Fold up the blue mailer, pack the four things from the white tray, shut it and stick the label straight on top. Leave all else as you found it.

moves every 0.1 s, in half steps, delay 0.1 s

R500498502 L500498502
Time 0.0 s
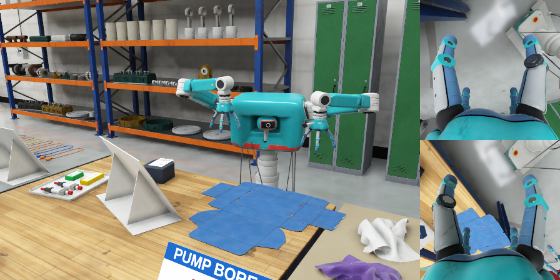C516 R518612696499600500594501466126t500427623i572500623m500572623r428500623e469571747 L625628662499600499406499534126t500573623i573500623m500427623r427500623e692586689

R500490502e497510495 L500490502
R500476502e495520487 L500476502e499504494
R501460504e498516482 L500460502e496504493
R502450502e502508481 L500450502e494494493
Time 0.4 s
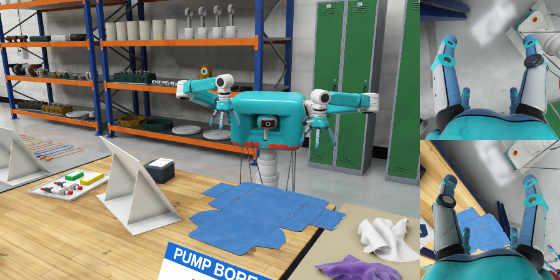C516 R518608696499600500594501466126t500427623i572500623m500572623r428500623e469573746 L624624663499600500406499534126t500573623i573500623m500427623r427500623e692586689

R502448502e505498485 L500448502e495484495
R500452502e505494487 L500454502e495480497
R500462502e504496489 L500462502e497482496
R500478500e504506489 L500478502e497492496
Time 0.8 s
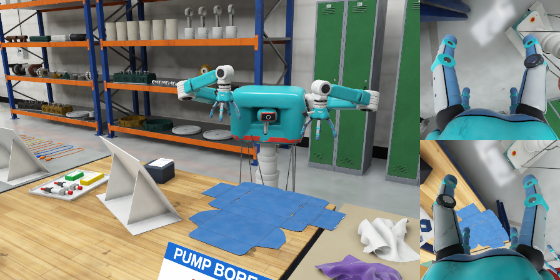C516 R518598696499600500594501466126t500427623i572500623m500572623r428500623e470573742 L625614663499600500406499534126t500573623i573500623m500427623r427500623e690582687

R500494500e503514493 Le499502496
hold
hold
hold
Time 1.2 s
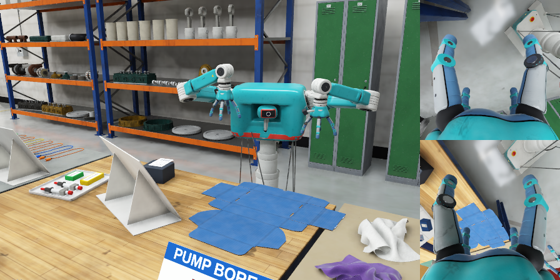C516 R518597696499600501594501466126t500427623i572500623m500572623r428500623e471574741 L625613662499600500406499534126t500573623i573500623m500427623r427500623e690582687

hold
B500500503
B500500511
B500500524
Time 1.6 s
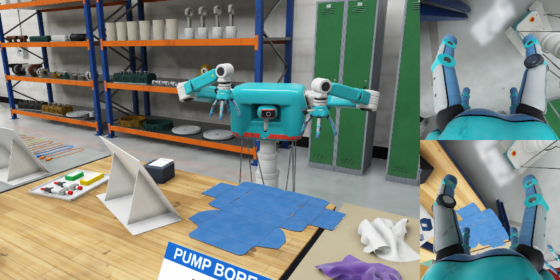C516 R518597696499600500594501467126t500427623i572500623m500572623r428500623e471574741 L625613663499600500406499533126t500573623i573500623m500427623r427500623e690582687

L503496504 B500501537
B500502546
R502498500 L502498500 B500503555
B500505563
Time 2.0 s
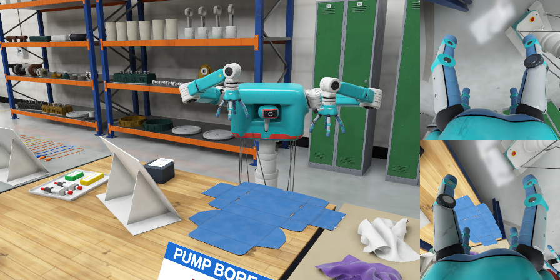C516 R529597689499600500597501478126t500427623i572500623m500572623r428500623e475574729 L638612668499600499402499522126t500573623i573500623m500427623r427500623e698582698

L502498502 B500507568
B500509571
R500498500 B500512573
R502498500 B501514574
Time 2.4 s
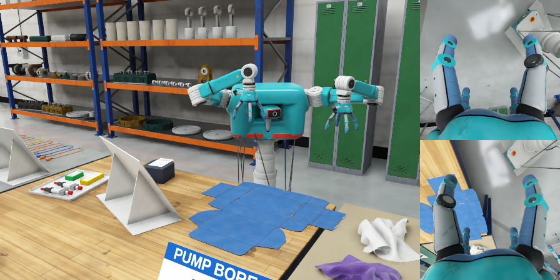C516 R549597679499600500600501499126t500427623i572500623m500572623r428500623e487574708 L660613682499600499400499501126t500573623i573500623m500427623r427500623e712582723

B502517573
L502498502 B503520566
B503522556
B502525543
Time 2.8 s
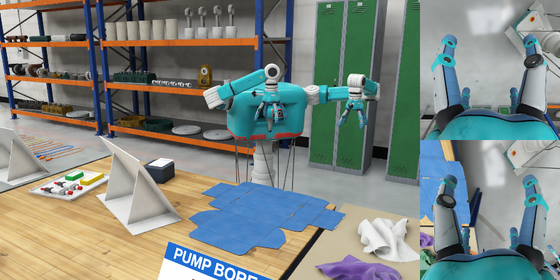C516 R573597672499600500597501522126t500427623i572500623m500572623r428500623e507574686 L681612701500600499403499478126t500573623i573500623m500427623r427500623e722582754

L498498498 B501527535
R496496503 B501529532
B501530521
L500498498 B500531508
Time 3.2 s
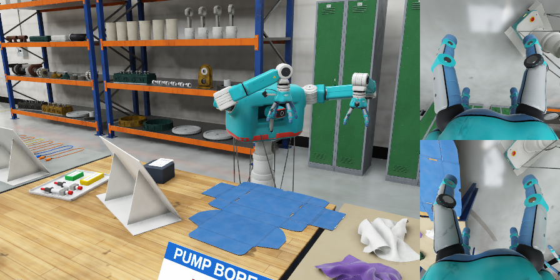C516 R585597670499600500595501532126t500427623i572500623m500572623r428500623e519574675 L689613710500600499405499467126t500573623i573500623m500427623r427500623e724582769

B504532502
R497496505 B514532501
B526532488
B537531482
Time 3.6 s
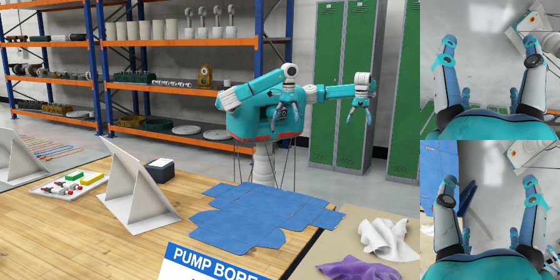C516 R591596666499600499593501536126t500427623i572500623m500572623r428500623e525574669 L693612711500600499407499464126t500573623i573500623m500427623r427500623e726582772

B546530480
R498496502 L498496500 B554530479
B559529479
B562527479
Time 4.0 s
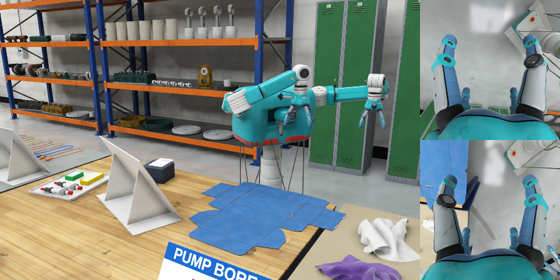C516 R599596645499600499593501537126t500427623i572500623m500572623r428500623e533574650 L701612690500600499407499463126t500573623i573500623m500427623r427500623e733582754

B562526479
B560526479
B555525478
B548524477
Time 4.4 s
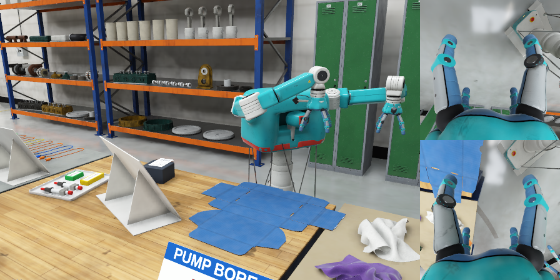C516 R610597620499600500593501537126t500427623i572500623m500572623r428500623e544574624 L712612665500600499407499463126t500573623i573500623m500427623r427500623e743582730

B539523477
B528523477
R497496505 B515523477
B505523474
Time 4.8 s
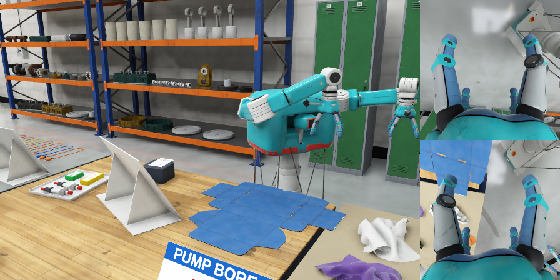C516 R616597606499600500593501538126t500427623i572500623m500572623r428500623e550574608 L718613651500600499407499462126t500573623i573500623m500427623r427500623e749582714

L495496505 B500523472
B499521476
B499520474
B498519464
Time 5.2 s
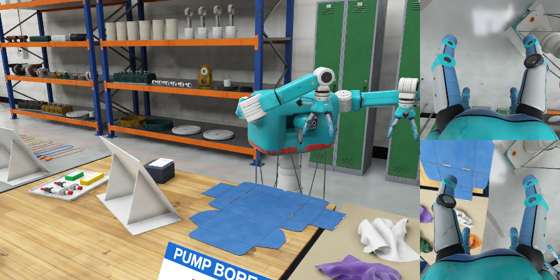C516 R608597606499600500595501530126t500427623i572500623m500572623r428500623e544574612 L713612643500600499405499470126t500573623i573500623m500427623r427500623e750582704

B498518456
B498516453
R500498500 L502500498 B499514444
L498498498 B499512437
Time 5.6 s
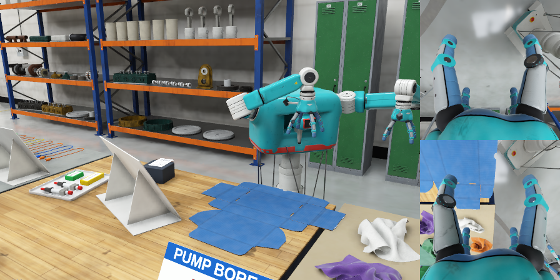C516 R592597608499600500599501516126t500427623i572500623m500572623r428500623e531574622 L701613630499600499401499484126t500573623i573500623m500427623r427500623e747582686

B499510429
B499507426
R500498502500502500500 B500505425
R500498500 L500498500 B501502423
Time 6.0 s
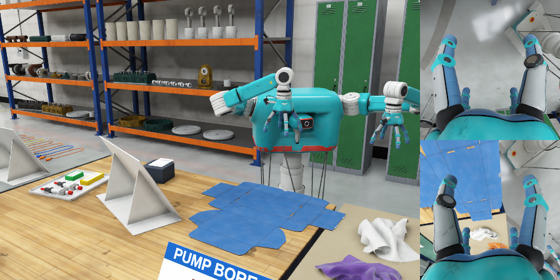C516 R570597616499600500600501494126t500427623i572500623m500572623r428500623e514574642 L682612613499600499400499505126t500573623i573500623m500427623r427500623e739582659

B502499420
R498498500 L498498500 B502497421
B502494424
B502491429
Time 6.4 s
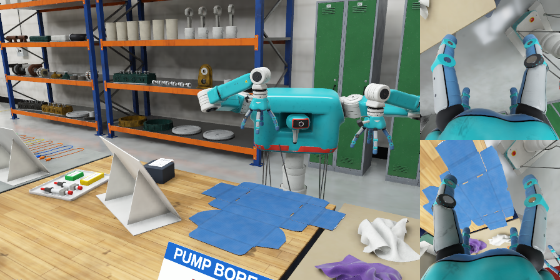C516 R546597630499600500595501468126t500427623i572500623m500572623r428500623e497574673 L653612598499600500405499532126t500573623i573500623m500427623r427500623e718582624

B502488434
B501486440
B501483449
B500481458
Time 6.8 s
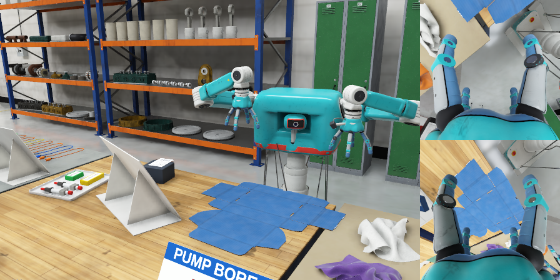C516 R532597642499600500587501451126t500427623i572500623m500572623r428500623e492574690 L632612591499600500412499548126t500573623i573500623m500427623r427500623e702582607

B499479469
B498477474
B498476479
R502496502 L503496504 B498475486
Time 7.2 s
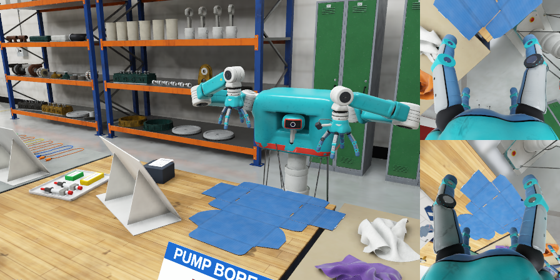C516 R525597648499600501583501444126t500427623i572500623m500572623r428500623e490574702 L620613589499600500417499556126t500573623i573500623m500427623r427500623e690582597

R502496500500498500500
hold
hold
L500498502
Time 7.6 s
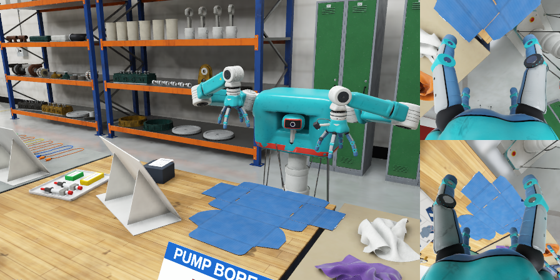C516 R525596649499600501582501443126t500427623i572500623m500572623r428500623e490574704 L619612589499600500418499557126t500573623i573500623m500427623r427500623e688582596

hold
hold
hold
hold
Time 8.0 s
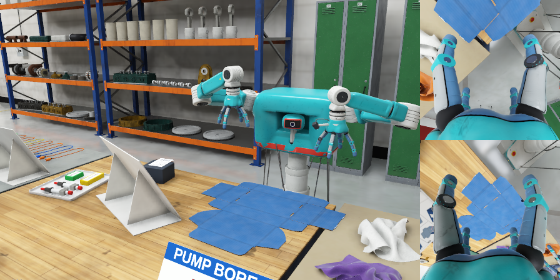C516 R525596650499600501582501443126t500427623i572500623m500572623r428500623e490574705 L619613589499600500418499557126t500573623i573500623m500427623r427500623e688582595

hold
L502496502
R493498485496516501500e502486502 L486498482499490504500t500492500i491500500m500509500r509500500e489490498 B500500500
R478498451492544500500e510464500 L456498444494474511500t500488500i488500500m500512500r512500500e474488493
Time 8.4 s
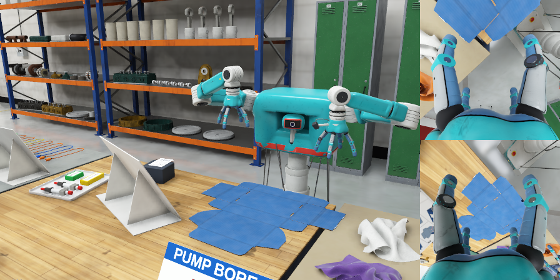C516 R525597649499600500581501442126t500427623i572500623m500572623r428500623e490574705 L618613589499600500417499556126t500572623i573500623m500428623r427500623e688582595

R465498428487562498500e518450496 L434498418493464516500t500489500i489500500m500511500r511500500e452496487
R464498422485568499500e523460485 L431498410493460518500t500491499i491500499m500509499r510500499
R464496422485568497500e526480476 L431500412494458520500t500494500i496500500m500504500r504500500
R462498422485568495500 L431502412496458519500t500496500i496500500m500504500r504500500
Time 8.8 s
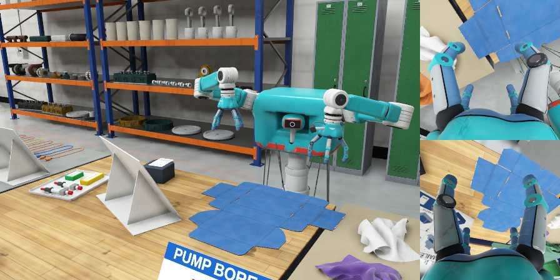C516 R517597633498600492546493412126t500427623i572500623m500572623r428500623e494566704 L604613571488599494406491532103t500558623i558500623m500442623r442500623e679581593

R464502422484568493500 L431514412498460521500t500498502i488500501m500512501r512500501
R464508424486568491500 L434530416498460521500t500503500i498500500m500502500r501500500
R467520427485566489500 L442548424499460523500t500497500i492500500m500508500r508500500
R468534431483566489500 L450568435499460523500t500499499i504500499m500496499r496500499
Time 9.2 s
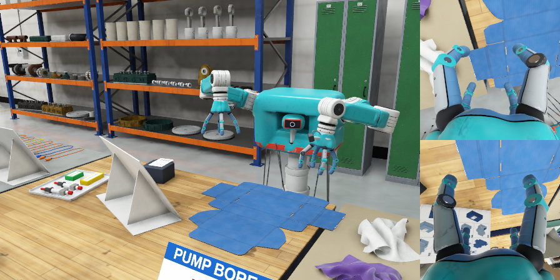C516 R509598616498598482495482402126t500427623i572500623m500572623r428500623e501566696 L589618552476596488403476503095t500557624i552500624m500448624r448500624e665584592

R471548441483566487500 L458588445500460522500
R478560451484566483500 L466600456503462524500
R482570463484566481500 L470604463503462526500m500497500r497500500
R488578472484566481500 L473604467505462525500
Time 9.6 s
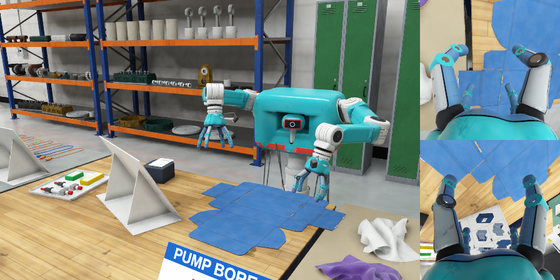C516 R502612602497595470441475423126t500427623i572500623m500572623r428500623e505576689 L579640539462591481414458471096t500555623i555500623m500445623r445500623e656598593

R489580478483564479500 L481580475504470520500
R490580480485564477500 L492536489
R492580481485564475500
R492582481485562475500 L500496502
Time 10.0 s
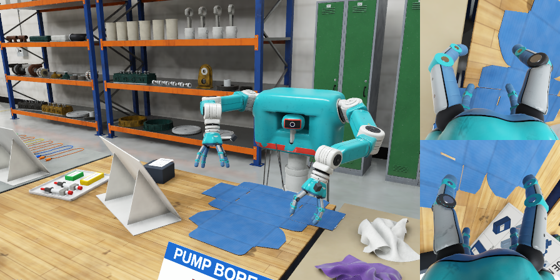C516 R500629597497593462411480458126t500427623i572500623m500572623r428500623e503585689 L576651535457588477422452459097t500555623i555500623m500444623r444500623e654604594

R490582480484562473500e501552504
R490582480484562471500e504546501
R495562485487548476500e506538501
R499526494494522489500
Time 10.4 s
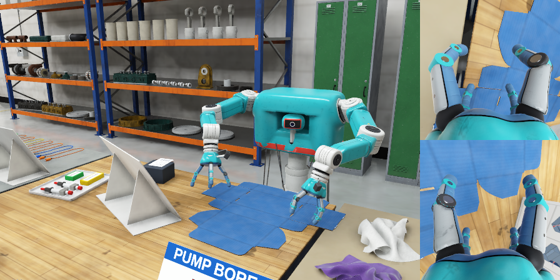C516 R497647592496588453400497504126t500427623i572500623m500572623r428500623e503596689 L575651535458588477422452459097t500555623i555500623m500444623r444500623e654604595

hold
R500496502
hold
hold
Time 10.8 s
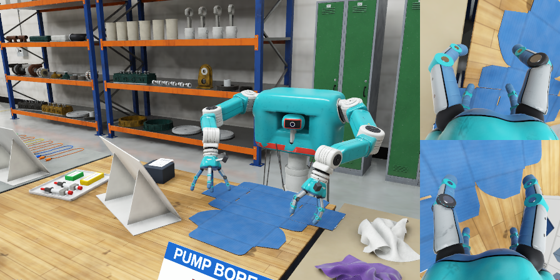C516 R497649591496588452400500509126t500427623i572500623m500572623r428500623e504598689 L576651535458588477422452459097t500555623i555500623m500444623r444500623e654604595

hold
R503494504 L502494502
hold
L500494502
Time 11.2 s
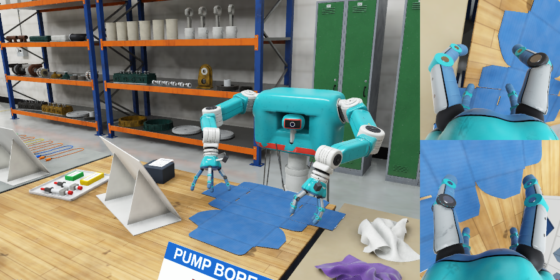C516 R497649592496588452400500509126t500427623i572500623m500572623r428500623e504598690 L576651535458588477422452459097t500555623i555500623m500444623r444500623e654604595

R498496502 L498496502
hold
R500498502 L500498502
R500510502 L501510504
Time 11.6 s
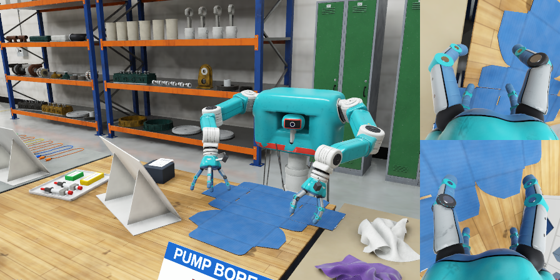C516 R497649592496588452400500509126t500427623i572500623m500572623r428500623e503598690 L575651535458588477422452459097t500555623i555500623m500444623r444500623e654604595

R498524502 L499524504
R496532503 L496530503
R496530503 L496532503
R496530503 L499532504
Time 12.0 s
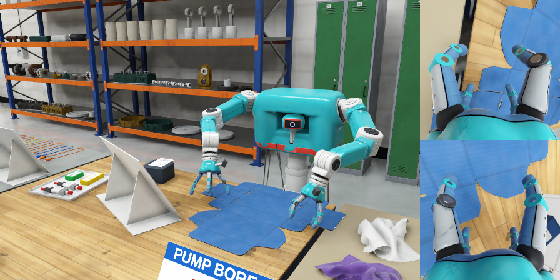C516 R496655592496588452400500509126t500427623i572500623m500572623r428500623e504601690 L575656535458588477422452459097t500555623i555500623m500444623r444500623e653606595

R496528503 L499528504
R498514502 L499516504
L496516503
R500514498 Lm500496501
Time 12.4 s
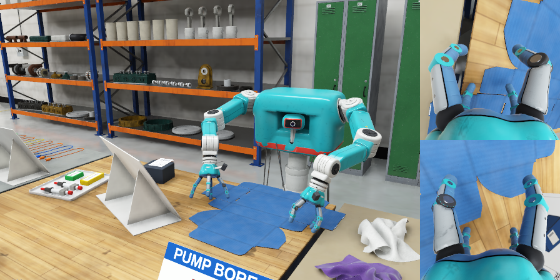C516 R496657592496588453400500509126t500427623i572500623m500572623r429500624e505603689 L575660536458588477422452459094t500555623i555500623m500448623r444500623e652608596

Rr497500499
Lm500495501
Lm500494501
R502512500r496500499 L496510503m500493501
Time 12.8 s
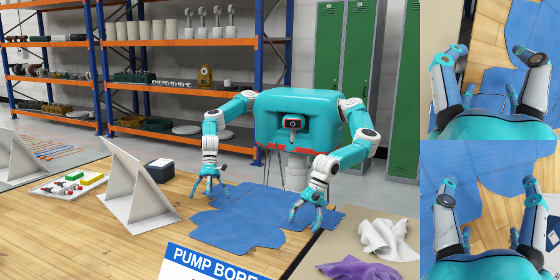C516 R496658592496588453400500509126t500427623i572500623m500572623r429500624e506603689 L575660536459588477422453459094t500555623i555500623m500448623r444500623e651608596

R515504503 L497504515
R529498510r495500498 L500496531501500504500m500492501
R531496524496498499500 L506496548501502504500m500491500
R523496540498494498500r495500498 L510498559500506500500
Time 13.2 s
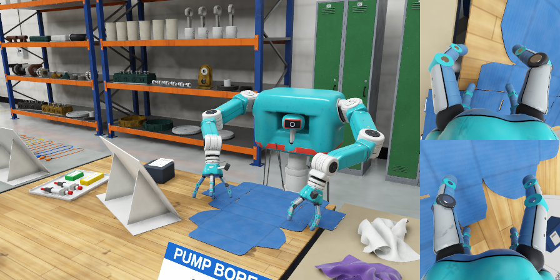C516 R500658594496588453400500508126t500427623i572500623m500572623r427500623e504603690 L575659540458588478422452460096t500555623i555500623m500445624r444500623e655608595

R512498557502492500500 L504500571502510498500m500493499
R503498565504490499500r498500499e452492553 L498502578504512497500
R496500568504488499500r501500500e452490557 L493502585504514497500m500495499
R490498569504488499500r502500501 L487502588504514497500m500496499
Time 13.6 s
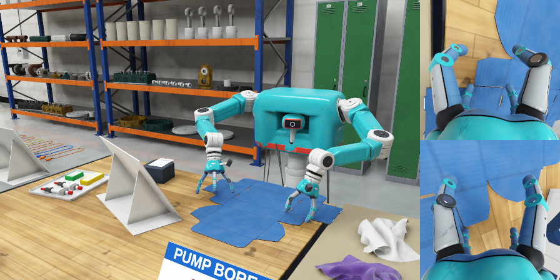C516 R502658606499589454400500502126t500427623i572500623m500572623r424500622e494603700 L575659555458589482418454466100t500555623i555500623m500442624r444500623e663609594

R485500568504490499500r502500501 L483502585502514498500m500498499
R482498561504490499500 L479502578502514498500
R482498551504490501500r501500500 L479502566502512498500m500499499
R483498538502492502500 L479500549502508498500m500499500
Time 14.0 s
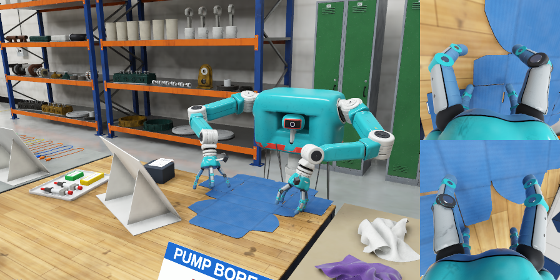C516 R498658620503590457400500494126t500427623i572500623m500572623r427500623e485601713 L571660572459590487414457474100t500555623i555500623m500441623r444500623e665610595

R490498520502496500500 L486500529502504500500m500501500
hold
R500498500
Lm500502501
